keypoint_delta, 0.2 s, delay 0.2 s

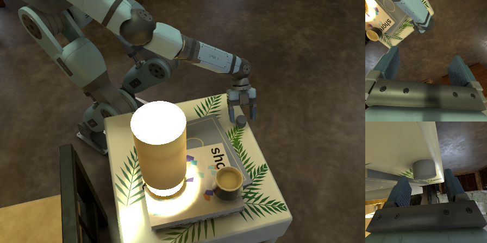R 198 961 767, 7 77 -64, 99 0 12, 64. L 139 451 885, 0 100 0, 55 0 84, 94. Camera 1582, -1 79 62, 100 2 0

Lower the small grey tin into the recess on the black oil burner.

R500499500529500503471500497 L500500500
